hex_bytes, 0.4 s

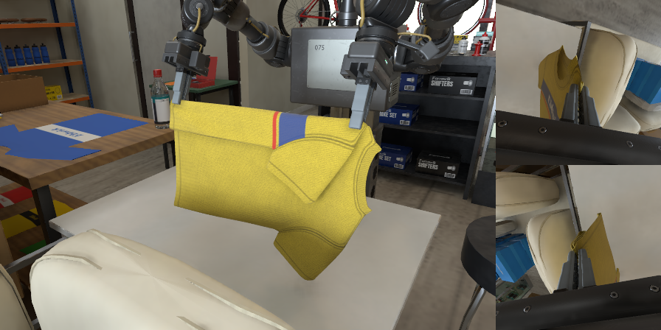R -168 167 853, -23 91 -33, 53 40 75, 4. L 183 165 599, -24 91 -33, -53 -41 -74, 4. Base. Camera 560, -1 37 93, 100 3 0

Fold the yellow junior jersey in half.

80479579081F7FE804F407FE8677937E2801801FAA800800800
